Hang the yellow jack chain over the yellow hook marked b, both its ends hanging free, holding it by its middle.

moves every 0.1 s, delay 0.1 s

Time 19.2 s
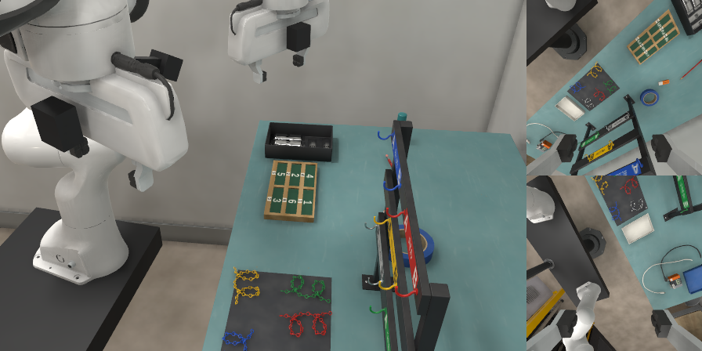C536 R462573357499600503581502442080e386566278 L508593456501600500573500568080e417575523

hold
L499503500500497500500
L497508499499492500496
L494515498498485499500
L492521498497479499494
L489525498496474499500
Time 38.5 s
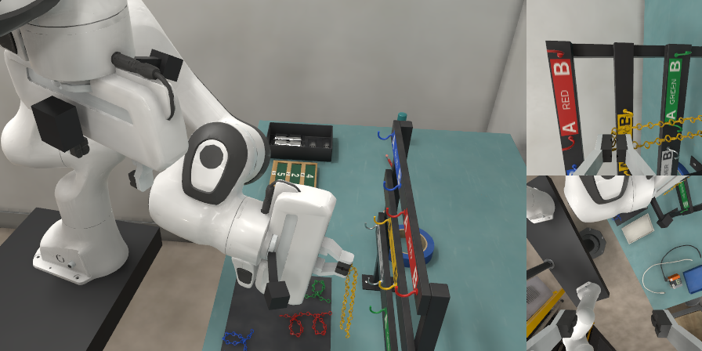C536 R462573357499600503581502442080e386566278 L531628375593517468484599506005e416561459

hold
hold
hold
hold
hold
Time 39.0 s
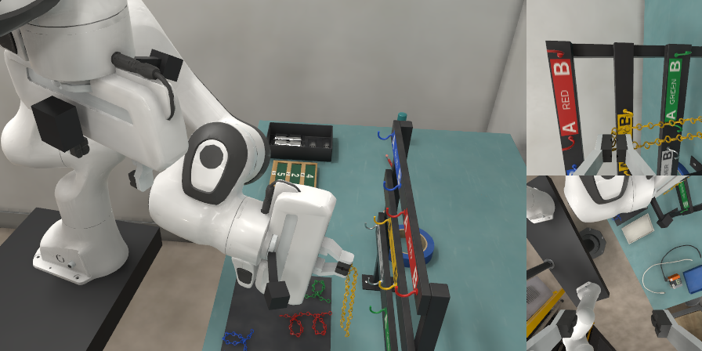C536 R462573357499600503581502442080e386566278 L531628375593517468484599506005e416561459

hold
hold
hold
hold
hold
hold
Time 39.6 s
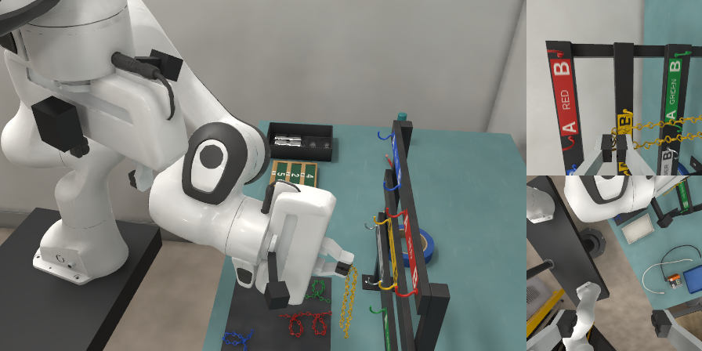C536 R462573357499600503581502442080e386566278 L531628375593517468484599506005e416561459

hold
hold
hold
hold
hold
hold
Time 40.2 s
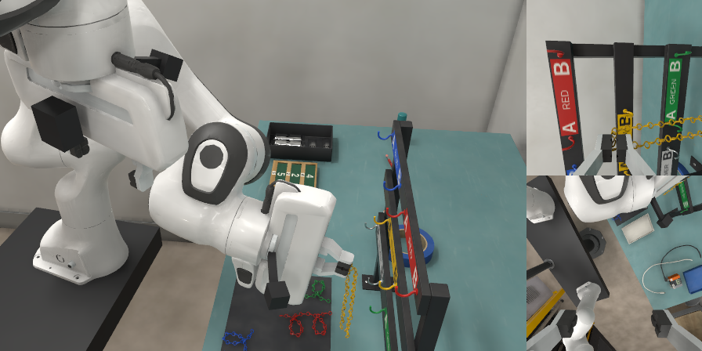C536 R462573357499600503581502442080e386566278 L531628375593517468484599506005e416561459

hold
hold
L506501499
L513502497
L518503496
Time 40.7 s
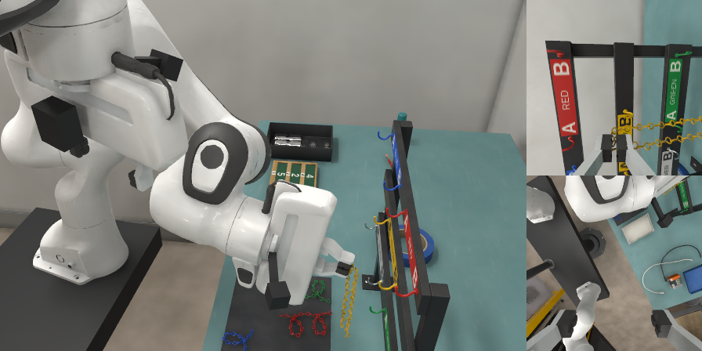C536 R462573357499600503581502442080e386566278 L531628374593517468484599505005e417561458

L519502496
L518501497
L515501497
L511501497
L508501495
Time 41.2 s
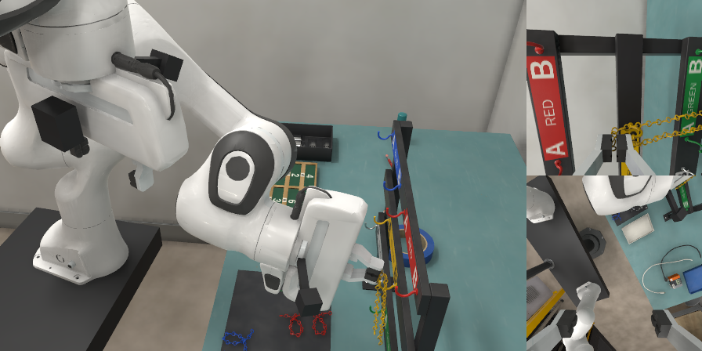C536 R462573357499600503581502442080e386566278 L541629372593517468483598506005e419565447

L504502494
L501505493
L500508496
L500511499
L499512500
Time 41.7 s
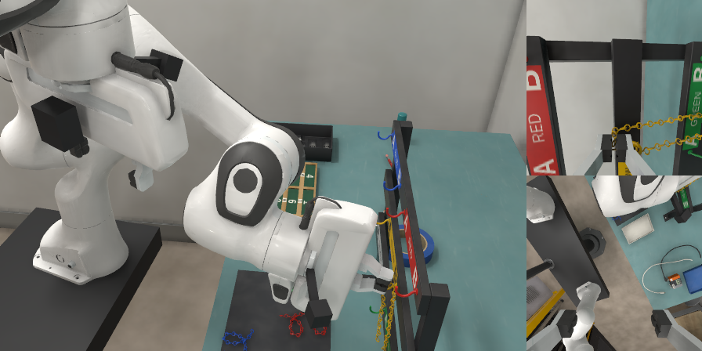C536 R462573357499600503581502442080e386566278 L543632370593517468484598505005e421568443

L499512500
L500509500
L500505501
L500502500
hold
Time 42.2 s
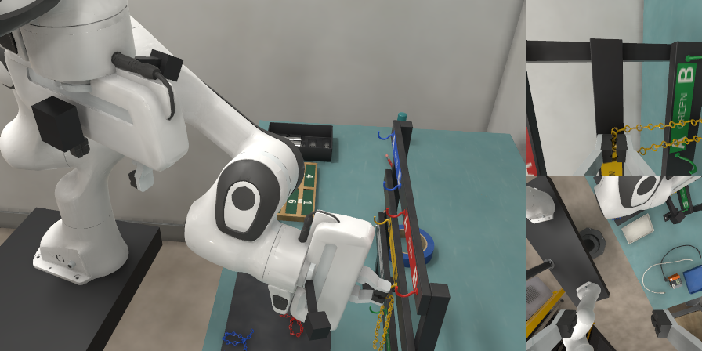C536 R462573357499600503581502442080e386566278 L543637370593517468484599506005e421569441

hold
hold
hold
hold
hold
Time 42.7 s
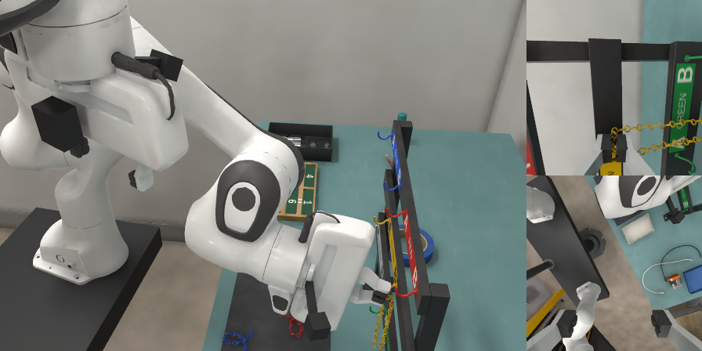C536 R462573357499600503581502442080e386566278 L543637369593517468484598506005e421569441

hold
hold
hold
hold
hold
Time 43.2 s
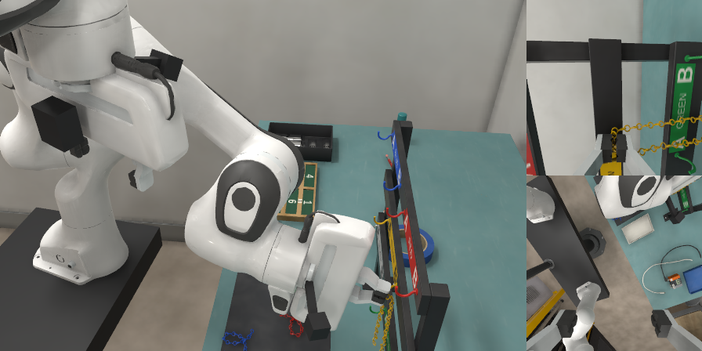C536 R462573357499600503581502442080e386566278 L543637369593517468484598506005e421569441

hold
hold
hold
hold
hold
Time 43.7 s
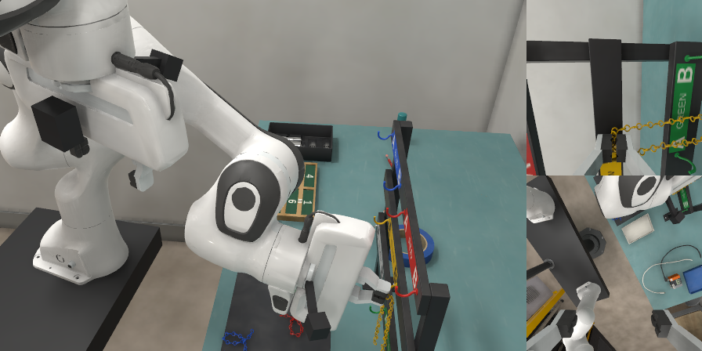C536 R462573357499600503581502442080e386566278 L543637369593517468484598506005e421569441

hold
hold
hold
hold
hold
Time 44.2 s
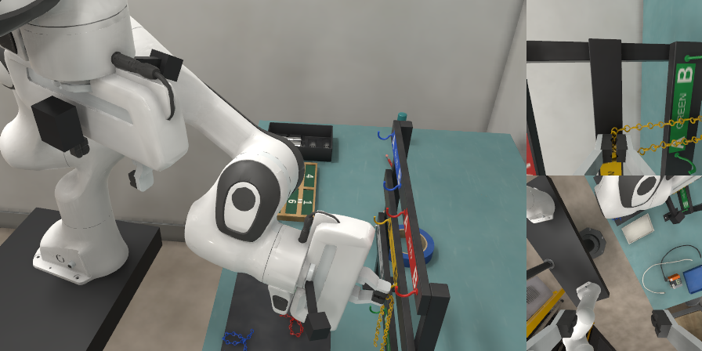C536 R462573357499600503581502442080e386566278 L543637369593517468484598506005e421569441

hold
hold
hold
hold
hold
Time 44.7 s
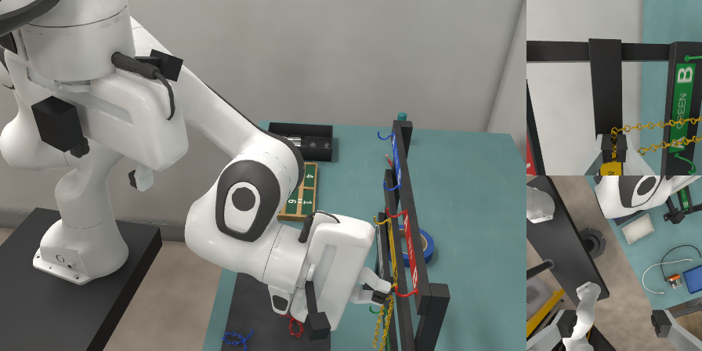C536 R462573357499600503581502442080e386566278 L543637369593517468484598506005e421569441

hold
hold
hold
hold
hold
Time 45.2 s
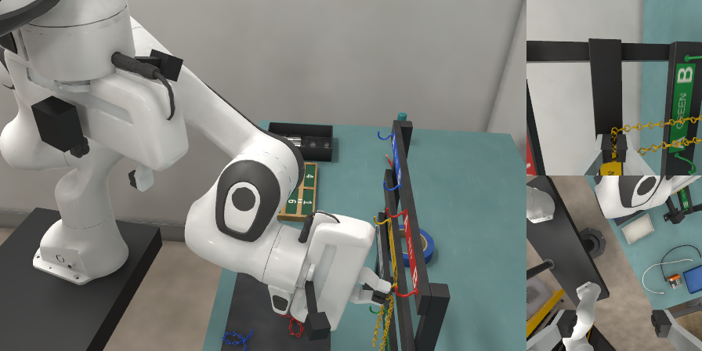C536 R462573357499600503581502442080e386566278 L543637369593517468484598506005e421569441

L500500500500500500536
hold
hold
hold
hold
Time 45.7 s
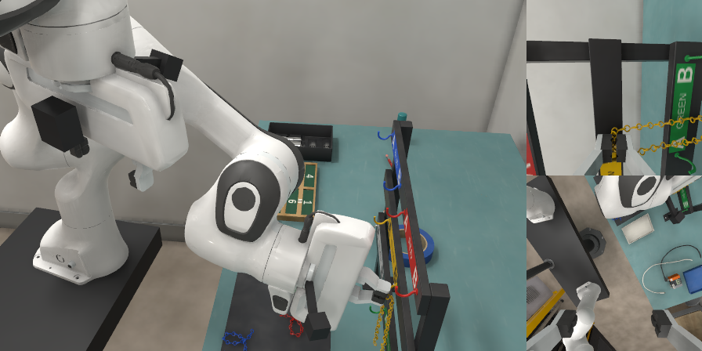C536 R462573357499600503581502442080e386566278 L543637369593517468484599506013e421569441

hold
L499500500
L497500500
L494500501500500500503
L489500502500500501500
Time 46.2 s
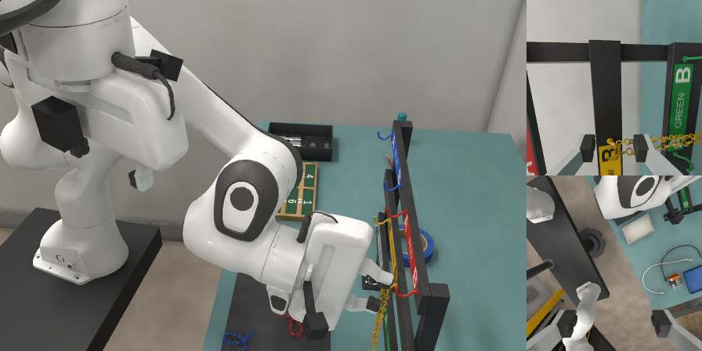C536 R462573357499600503581502442080e386566278 L542637370593517468484598506044e421569441

L483500502501500503517
L473500503502500506500
L464501504504500510516
L461501505504500512500
L463502504504500512503
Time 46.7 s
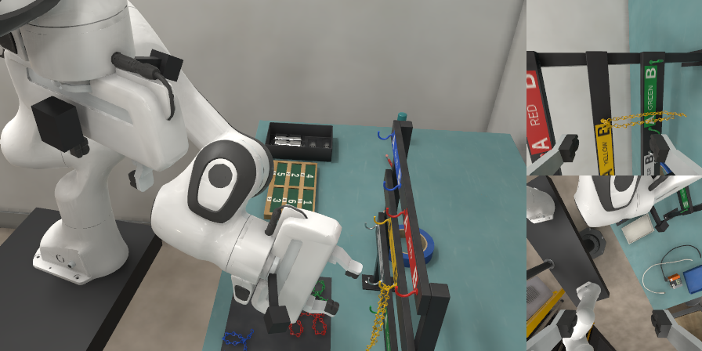C536 R462573357499600503581502442080e386566278 L528637371590529469473596510077e417563451

L474502503503500509500
L487500502501500505500
L496500500
L499500500
hold
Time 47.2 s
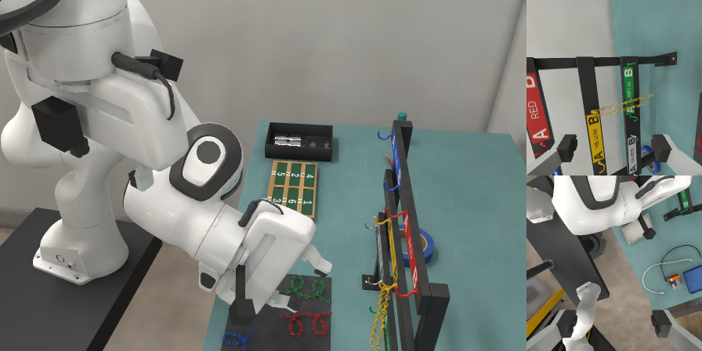C536 R462573357499600503581502442080e386566278 L518638373587540470462592513080e416560463

L500500500
hold
hold
hold
hold
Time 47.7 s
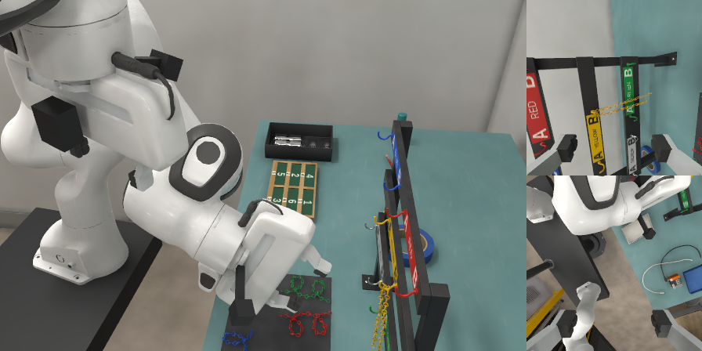C536 R462573357499600503581502442080e386566278 L518638373587540470462592513080e416560463

hold
hold
hold
hold
hold
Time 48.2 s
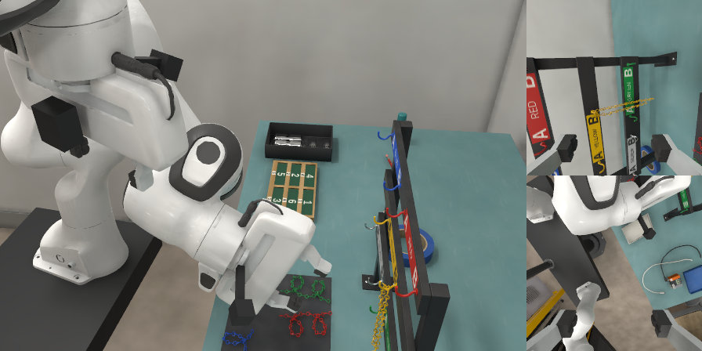C536 R462573357499600503581502442080e386566278 L518638373587540470462592513080e416560463

hold
hold
hold
hold
hold
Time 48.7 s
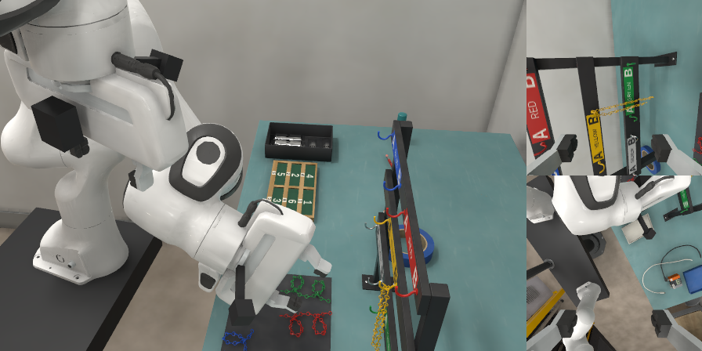C536 R462573357499600503581502442080e386566278 L518638373587540470462592513080e416560463

hold
hold
hold
hold
hold
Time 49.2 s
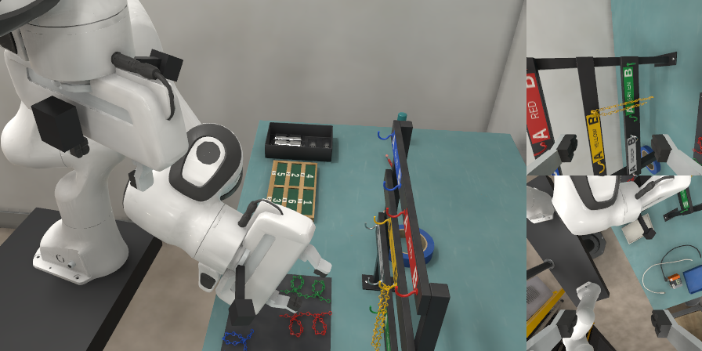C536 R462573357499600503581502442080e386566278 L518638373587540470462592513080e416560463

done
